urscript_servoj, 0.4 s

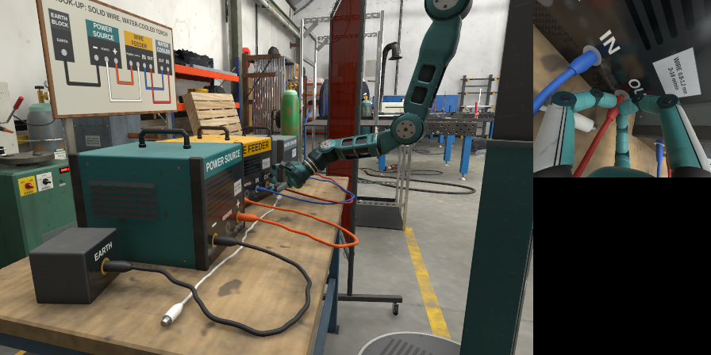R joints -9 6 72 50 -48 14, 582 146 55, 90 16 -40, 35 -82 46, 8, tips 0 -18 138, 3 2 131, -13 8 138. Torso joints 765. Base. Camera -214 1048 344, 66 -72 -22, -74 -67 -1
servoj([-0.1587, 0.1133, 1.2628, 0.8665, -0.8376, 0.2404])
rq_move(242)
set_thumb([0.000, -0.018, 0.138])
set_index([0.003, 0.002, 0.131])
set_middle([-0.013, 0.008, 0.138])
set_torso([0.765])
set_base([0.000, 0.000, 0.0000])

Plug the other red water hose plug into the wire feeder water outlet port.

servoj([-0.1566, 0.1064, 1.2561, 0.8909, -0.8223, 0.2041])
rq_move(233)
set_thumb([0.000, -0.020, 0.138])
set_index([0.005, 0.003, 0.131])
set_middle([-0.016, 0.009, 0.138])
set_base([0.000, 0.000, 0.0002])
